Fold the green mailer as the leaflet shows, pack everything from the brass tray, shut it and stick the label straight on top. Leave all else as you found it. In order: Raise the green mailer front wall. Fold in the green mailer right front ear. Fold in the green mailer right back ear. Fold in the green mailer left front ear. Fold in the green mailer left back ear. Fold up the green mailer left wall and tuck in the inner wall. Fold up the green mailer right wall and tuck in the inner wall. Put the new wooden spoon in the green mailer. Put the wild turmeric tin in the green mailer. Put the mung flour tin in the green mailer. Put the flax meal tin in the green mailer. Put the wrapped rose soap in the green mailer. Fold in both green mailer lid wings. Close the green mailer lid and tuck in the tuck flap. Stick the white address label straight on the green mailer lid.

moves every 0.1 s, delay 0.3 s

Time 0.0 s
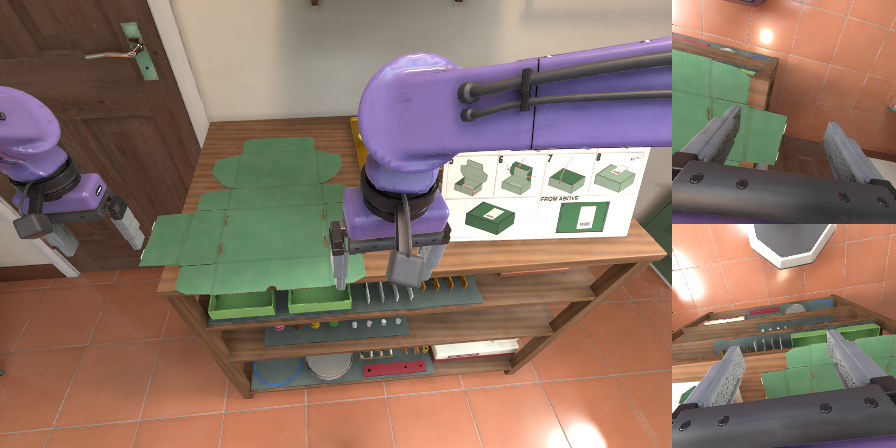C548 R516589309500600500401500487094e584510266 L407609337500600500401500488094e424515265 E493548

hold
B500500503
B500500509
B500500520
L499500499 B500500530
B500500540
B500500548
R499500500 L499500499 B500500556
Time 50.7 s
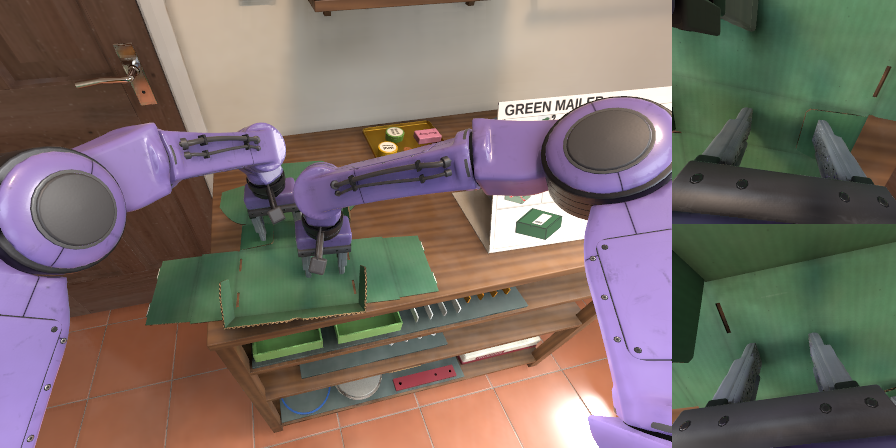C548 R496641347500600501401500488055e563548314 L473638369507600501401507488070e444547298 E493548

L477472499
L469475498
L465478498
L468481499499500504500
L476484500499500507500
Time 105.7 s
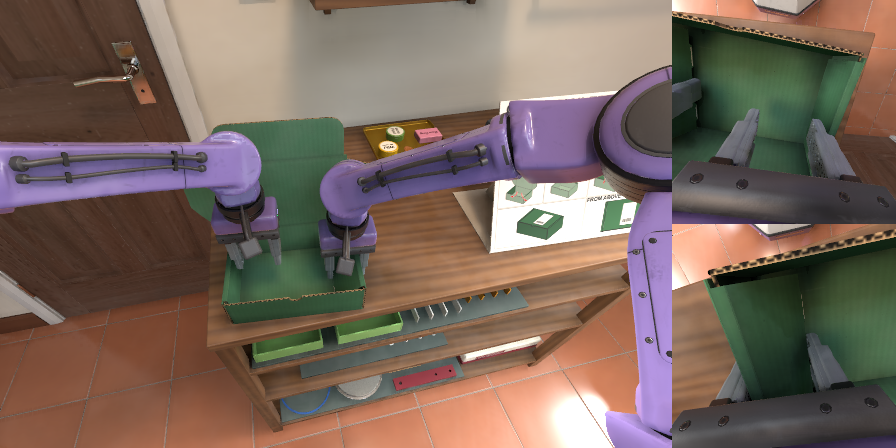C548 R506638344500600500401500488051e568538308 L467623340500600500401500488055e410539285 E493548

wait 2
R500500498
R500499498
R500499498
R500499499500500500490
R500500500500500500509
R500500500
hold
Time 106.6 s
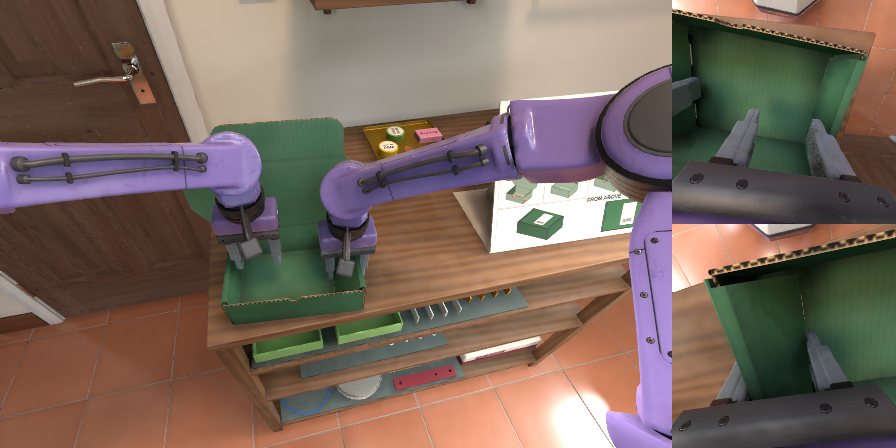C548 R506638343500600500401500488050e568538307 L467623340500600500401500488055e410539285 E493548

hold
hold
hold
hold
L500499499
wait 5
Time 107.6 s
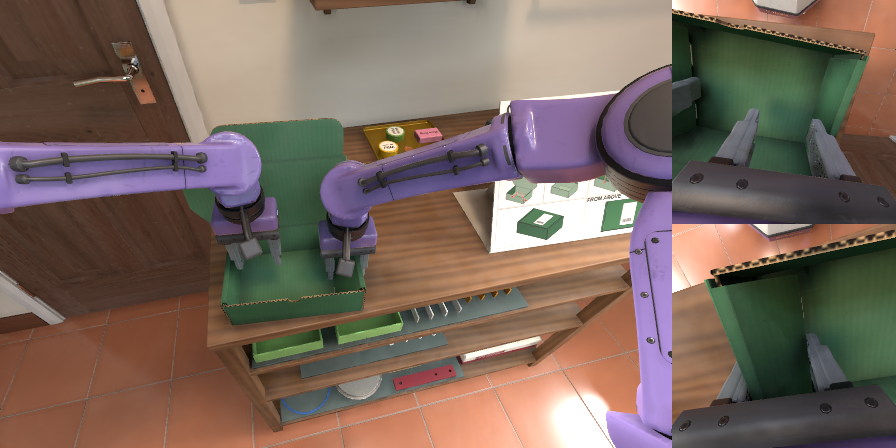C548 R506638343499600500401499488050e568538307 L467623340500600500401500488055e410539285 E493548

hold
R504500500500500499490
R507500500500500499490
R510499501500500500490
R510499501500500500490
R508500501500500500490
R505501500500500499490
R503501500500500499490
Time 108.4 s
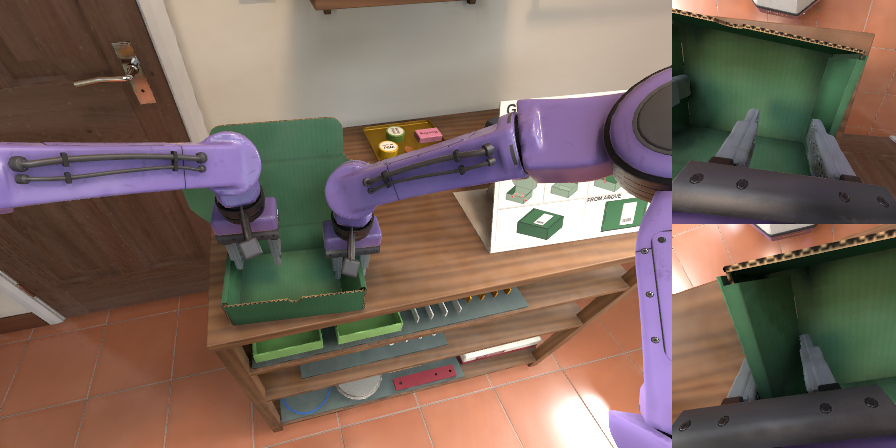C548 R509638343500600500401500488032e569538307 L467623339500600500401500488055e410539285 E493548

R502500500500500499490
R502500501503500499490
R501500501506500499490
R501501502509500498490 L500500500
R500500501510500499491
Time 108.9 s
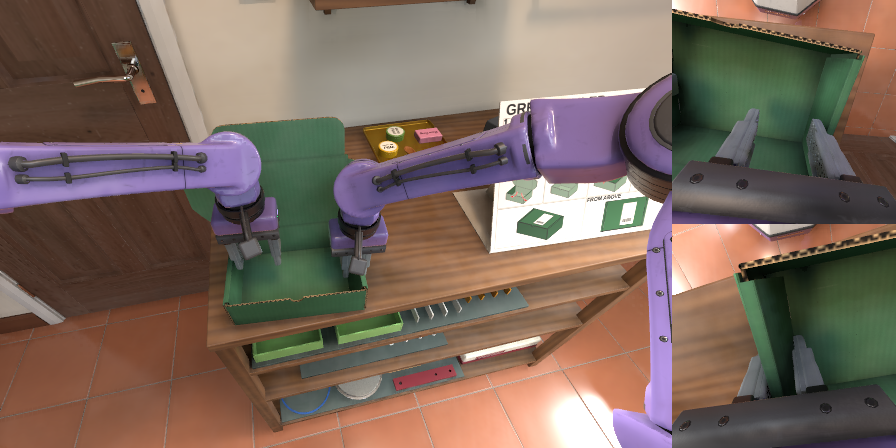C548 R510638344498600500401498488022e572537306 L467623339500600500401500488055e410539285 E493548

R500500501507500499492
R500500500504500500493
R500501500501500500493
R500501500501500500494
hold
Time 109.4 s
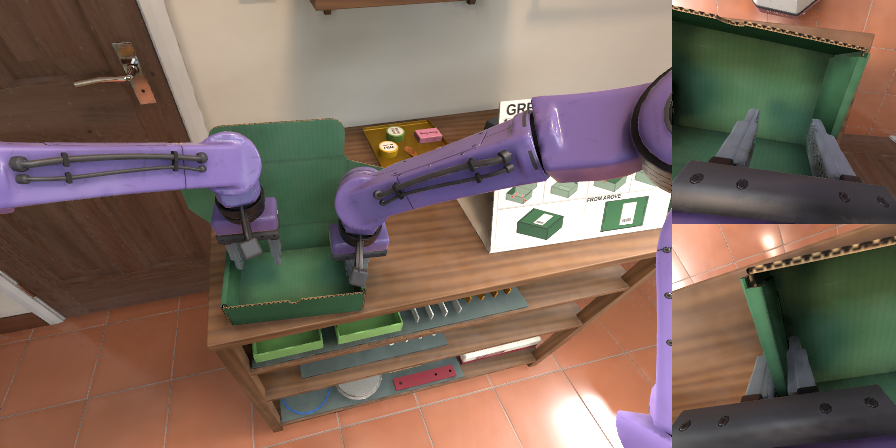C548 R511638344499599511401500488013e570533304 L467623340500600500401500488055e410539285 E493548

hold
hold
hold
R500501500498500500508 L493488496
R500501500495500499500 L484476491
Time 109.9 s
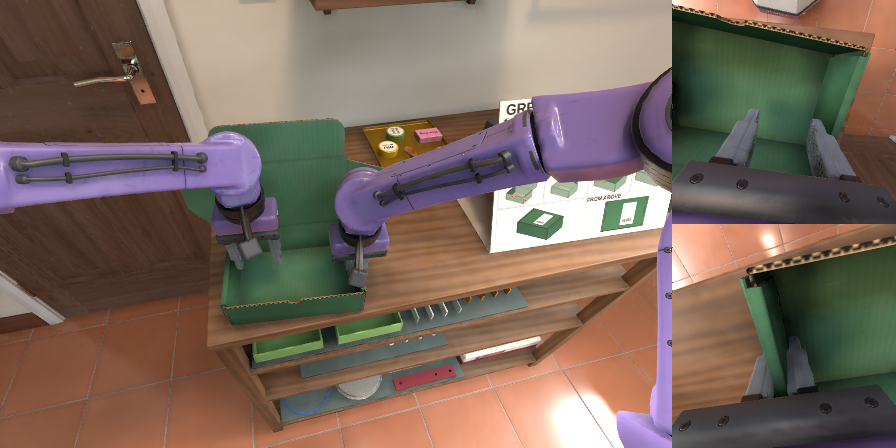C548 R511637344499599511401500488013e570533304 L467623340500600500401500488055e410539285 E493548

R499499499492500499500 L472466486
R499499498491500499500 L462465483e469489468
R500500498493500499500 L453472483e464496465
R500502499496500500508 L447482484e462503465
R500503500 L443490485e463509465
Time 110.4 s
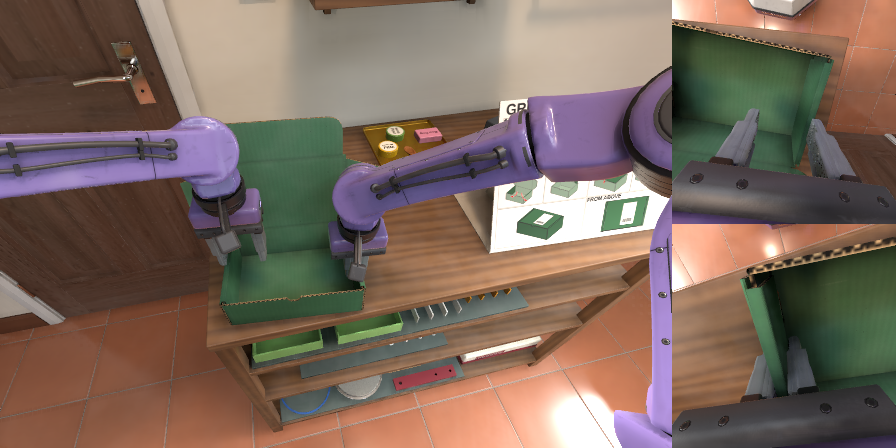C548 R511638344500600505401500488013e570535305 L460614336500600500401500488055e406535280 E493548

R500503500 L442492485e464512464
R500504500 L444493486e468514465
R500504500 L448493487e473514468
R500504500 L457494489e479513473
R500504501 L466496492
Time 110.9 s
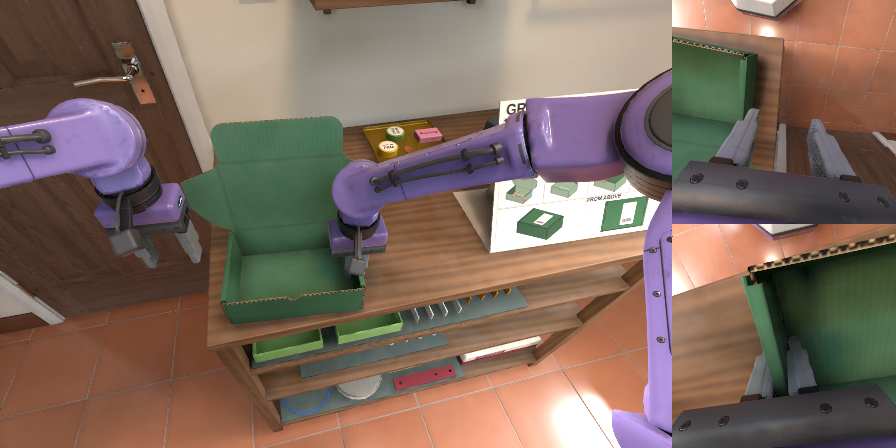C548 R511638344500600500401500488014e570537306 L438607330501600500401501488055e388537264 E493548

R500505501 L480498495
R500505501
R500505500500500500508 L498500501500500501500
hold
R500502500
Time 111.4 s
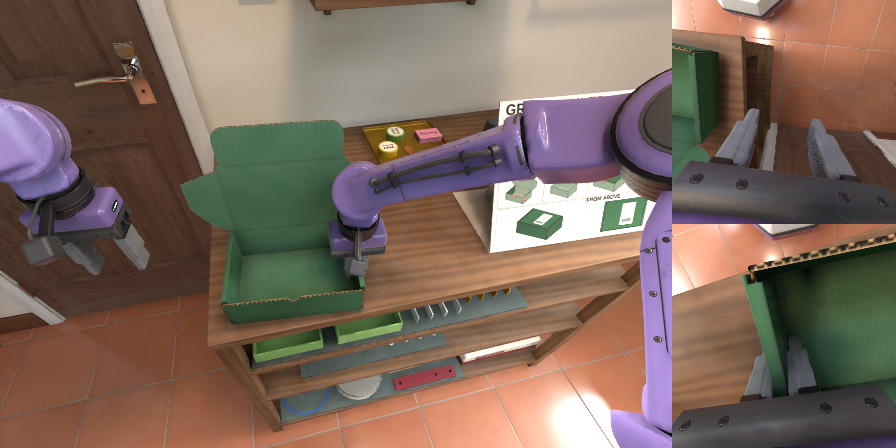C548 R511639344500600500401500488014e570537307 L420605325501600500401501488055e379543252 E493548

R500499500e502502501 L500500500
Re502502501
hold
hold
hold
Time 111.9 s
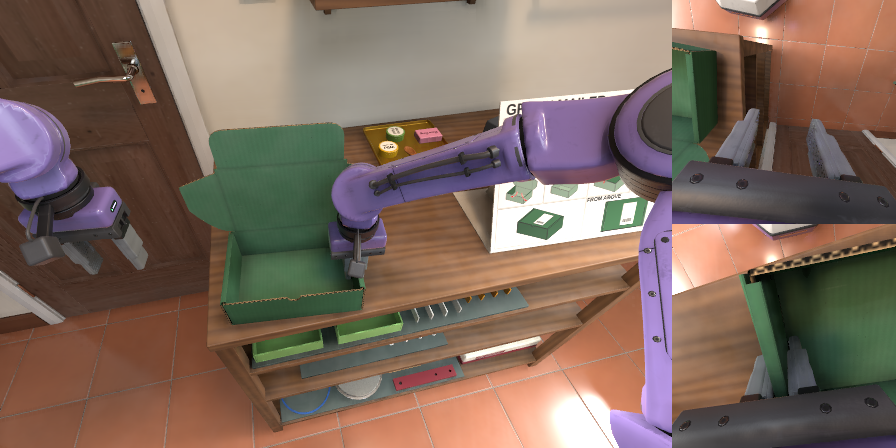C548 R511639344500600500401500488014e570538307 L419605325500600500401500488055e379542252 E493548

hold
R501499500
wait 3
R500499500500500500490
R499499502
R496499511
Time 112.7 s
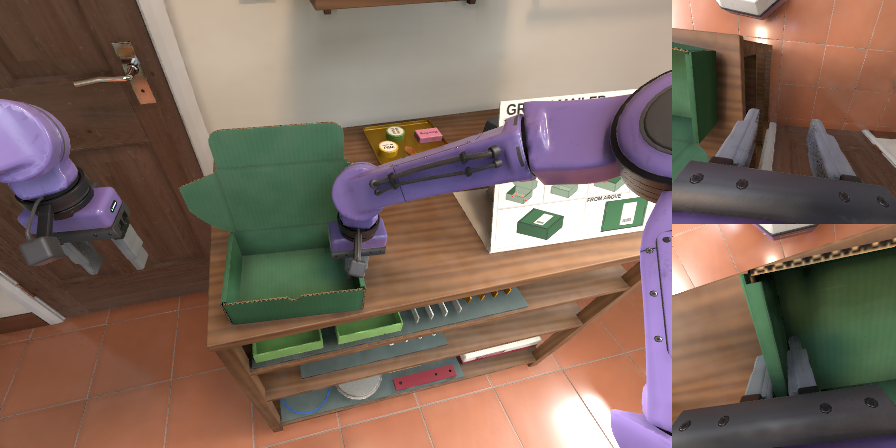C548 R511639344500600500401500488014e571538307 L419605325500600500401500488055e379543252 E493548

R493500522
R489500533
R487500539e484521513
R486500542e482524513
R487500541e480525512
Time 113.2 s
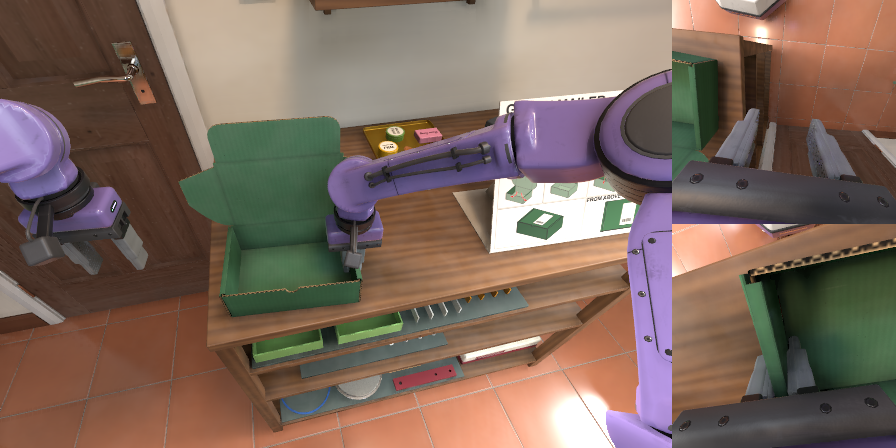C548 R510639347500600500401500488013e569539308 L419605325500600500401500488055e379543252 E493548

R489500536e480522509
R490499529e483519507
R494499517
hold
hold
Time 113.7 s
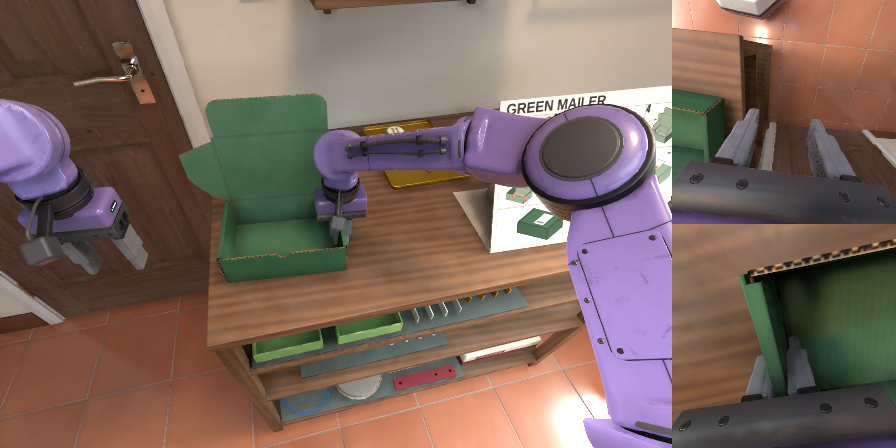C548 R504639365500600499401500488013e560550313 L419605325500600500401500488055e379542252 E493548

R500499500
hold
hold
hold
hold
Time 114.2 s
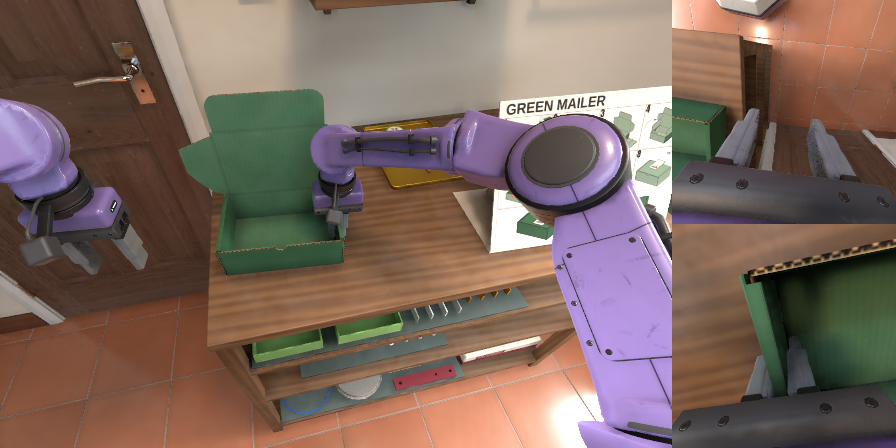C548 R502639370500600500401500488013e558553315 L419605325500600500401500488055e379543252 E493548

R500498500500500500517
R500496500
R500492500
R500487500
R500475500
R500464500
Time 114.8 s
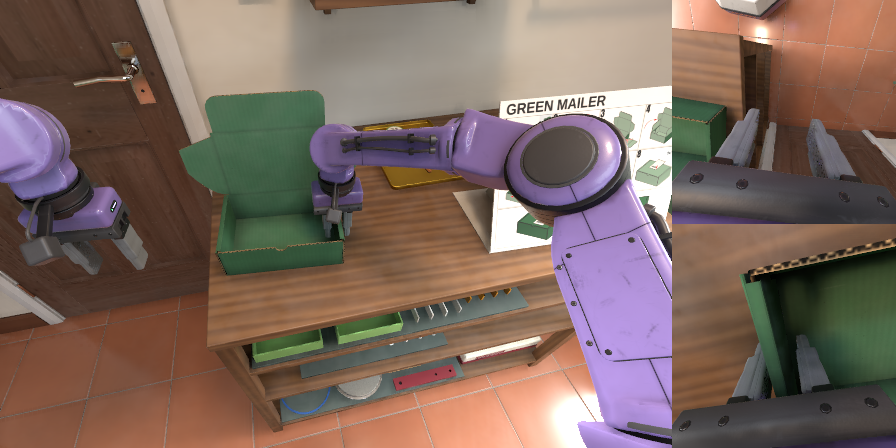C548 R502638370500600500401500488030e557552314 L419605325500600500401500488055e379543252 E493548

R500458500
R499461499
R490473498
R482487497
R484500498e489506502
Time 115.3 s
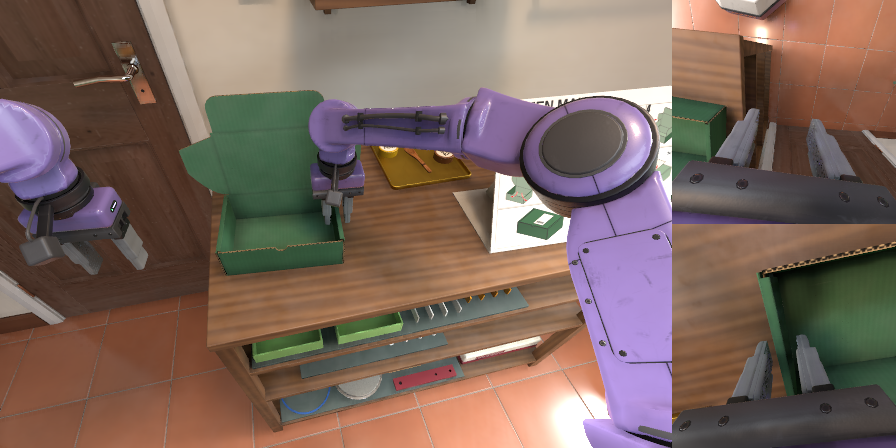C548 R502628370500600500401500488030e558547312 L419605325500600500401500488055e379542252 E493548

R492508499
R498512500
R500512500
R501510500
R501510500
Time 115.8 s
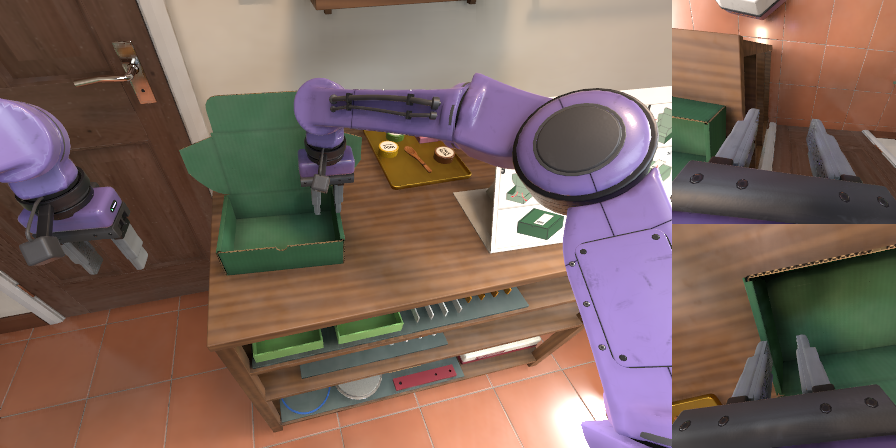C548 R498620369500600500401500488030e555545311 L420605325500600500401500488055e379542252 E493548

R501506500
R501500500
R501493500
R500488500
R500488499
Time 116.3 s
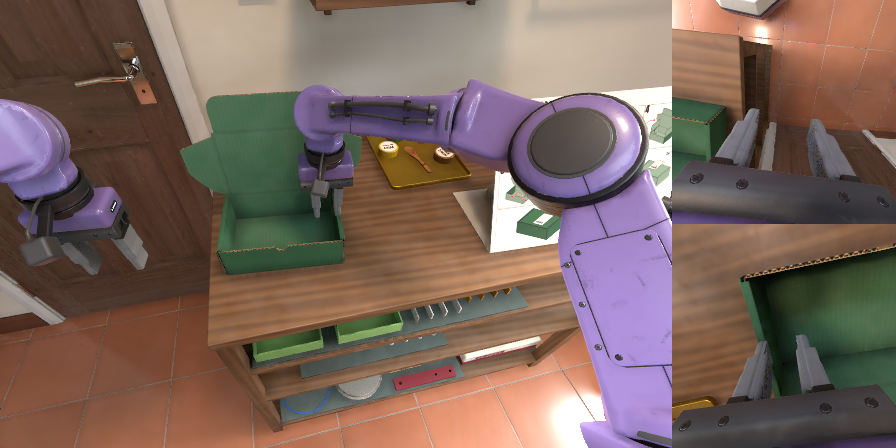C548 R497622370501600501401501488030e555546312 L419605325500600500401500488055e379543252 E493548

R500493499
hold
hold
hold
R508490491500504500510
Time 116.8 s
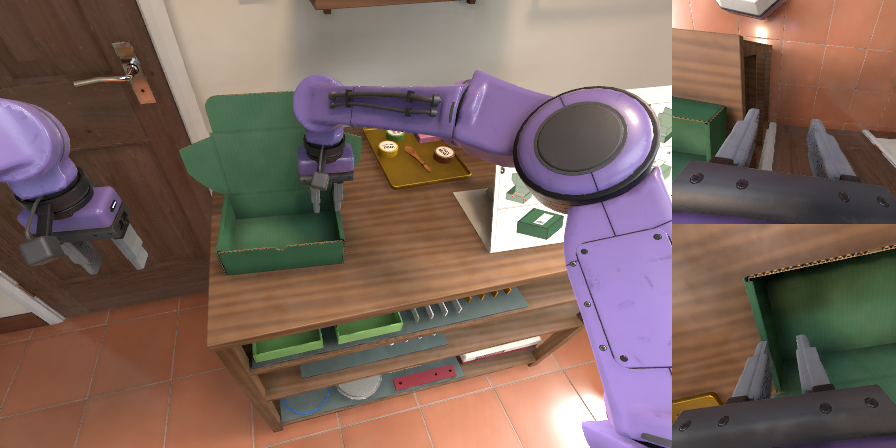C548 R497618369500600500401500488030e555544311 L419604325500600500401500488055e379542252 E493548

R518482483500508500500
R533478477500513500500e537471484
R545482476500515500500
R553487477500516500500
R555490478499517500500
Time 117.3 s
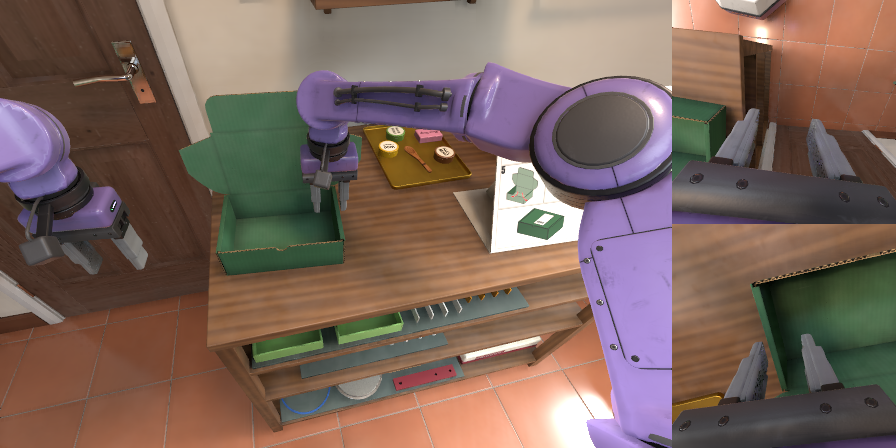C548 R500616366500600500400500492040e558540309 L420605325500600500401500488055e379542251 E493548

R556492478499517500500e546483474
R556492478499517500500e546487473
R556492478499516500500e545491471
R557492479499516500500e542493468
R556492479499516499500e539495466
